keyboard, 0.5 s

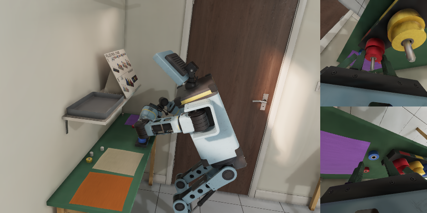R -15 752 1746, -45 86 -23, 46 0 -89, 56. L -39 731 1634, -17 86 48, -94 1 -35, 45. Base. Camera 804, 3 33 95, 100 -9 0

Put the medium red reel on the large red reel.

L> d1 z17
